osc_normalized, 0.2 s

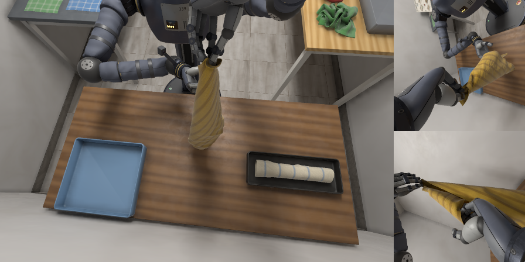R 453 145 367, 10 86 49, 99 -12 0, 28, tips 15 25 124, 21 68 125, 4 68 126, -12 69 121, -28 71 109. L 552 134 571, 64 -18 -74, 63 67 38, 0, tips 14 -39 125, 18 -51 126, 3 -53 125, -12 -47 122, -27 -49 110. Base. Camera 815 125 877, -32 -4 -95, -4 100 -3

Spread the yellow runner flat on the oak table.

[-0.018, -0.077, 0.004, -0.039, 0.008, 0.123, 0.41, 0.000, 0.000, 0.000, 0.000, 0.000, 0.000, 0.000, 0.000, 0.000, 0.000, 0.000, 0.000, 0.000, 0.000, 0.000, 0.000, 0.000, 0.000, 0.000, 0.000, 0.000, 1.00, 0.000, 0.000, 0.000, 0.000, 0.000, 0.000, 0.000, 0.000, 0.000, 0.000, 0.000, 0.000, 0.000, 0.000, 0.000, 0.000, 0.000, 0.000]
